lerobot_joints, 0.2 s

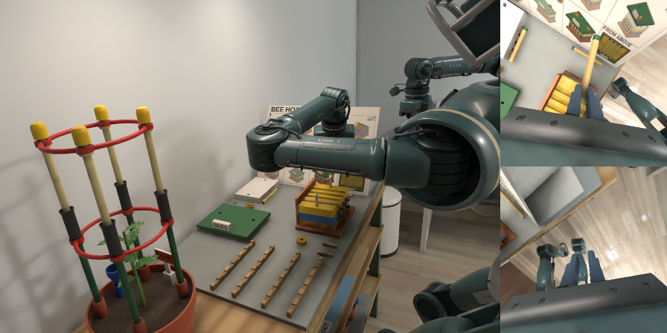R joints 118 63 -102 130 -72 91 65, 329 -228 194, 0 1 -100, 3 -100 -1, 18. L joints 93 33 -84 113 -93 83 30, 424 47 167, 18 -20 -96, -77 -63 -1, 10. Torso joints 301. Base. Camera -202 807 566, 75 -54 -37, -61 -78 -11
{"right_j1.pos": 117.8, "right_j2.pos": 63.2, "right_j3.pos": -102.0, "right_j4.pos": 130.4, "right_j5.pos": -71.8, "right_j6.pos": 91.5, "right_j7.pos": 64.6, "right_grip.pos": 16, "left_j1.pos": 93.0, "left_j2.pos": 32.6, "left_j3.pos": -83.6, "left_j4.pos": 113.2, "left_j5.pos": -92.8, "left_j6.pos": 83.5, "left_j7.pos": 30.2, "left_grip.pos": 10, "t1.pos": 300.9, "forward.pos": 0.0, "left.pos": 0.0, "turn_left.pos": 0.0}

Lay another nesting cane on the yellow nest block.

{"right_j1.pos": 117.7, "right_j2.pos": 63.2, "right_j3.pos": -102.2, "right_j4.pos": 130.5, "right_j5.pos": -72.0, "right_j6.pos": 91.3, "right_j7.pos": 64.6, "right_grip.pos": 16, "left_j1.pos": 95.4, "left_j2.pos": 31.8, "left_j3.pos": -85.2, "left_j4.pos": 118.3, "left_j5.pos": -95.6, "left_j6.pos": 86.6, "left_j7.pos": 58.5, "left_grip.pos": 0, "t1.pos": 302.4, "forward.pos": 0.0, "left.pos": 0.0, "turn_left.pos": 0.0}
